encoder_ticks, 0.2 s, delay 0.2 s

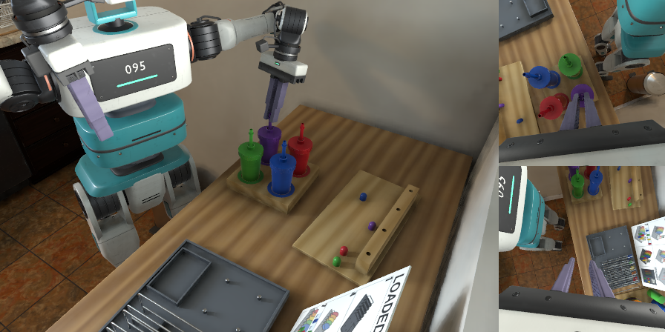R joints 137 44 -97 102 -46 99 -26, 359 -156 1228, 0 18 -98, 100 -1 0, 36. L joints 106 100 -86 137 -67 96 -43, 258 323 1031, 2 -24 -97, -99 -11 1, 12. Torso joints 381. Base. Camera 956 -281 1578, -63 47 -62, 60 80 1
3607,2550,950,3203,1523,3175,1748,36,3258,3187,1069,3609,1288,3138,1559,12,381,0,0,2048

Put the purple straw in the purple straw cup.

3607,2550,950,3203,1523,3175,1748,36,3258,3187,1069,3609,1288,3138,1558,36,381,0,0,2048
